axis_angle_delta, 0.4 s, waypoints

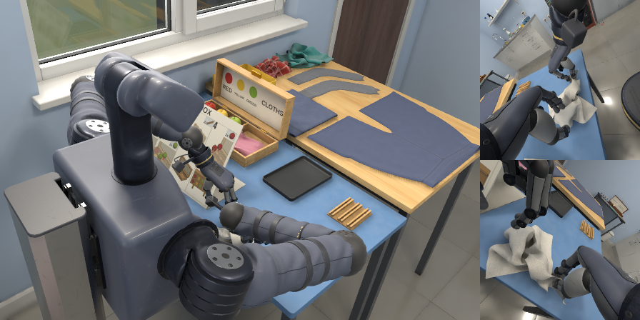R 427 61 46, 0 0 -100, 99 13 0, 0, tips 14 35 125, 24 48 125, 6 49 126, -10 43 56, -22 42 51. L 414 210 103, 0 0 -100, -46 89 0, 32, tips 15 -23 124, 24 -71 126, 7 -71 126, -10 -40 66, -21 -39 60. Base. Camera -243 -606 1061, 53 60 -60, 78 -63 7

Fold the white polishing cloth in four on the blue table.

right position: 0.2 -1.9 0.1; rotation: -0.02 0.16 0.99 0.2; thumb: 0.5 3.6 -1.8; index: -0.6 -1.7 -0.9; middle: -0.2 -1.8 -1.1; ring: 0.0 0.0 0.0; little: 0.0 0.0 0.0
left position: 0.1 -0.5 -1.0; rotation: -0.01 0.04 1.00 0.9; gripper: 3.3; thumb: 0.0 0.0 0.0; index: 0.0 0.0 0.0; middle: 0.0 0.0 0.0; ring: 0.0 0.0 0.0; little: 0.0 0.0 0.0
base: 0.0 0.0 0.0
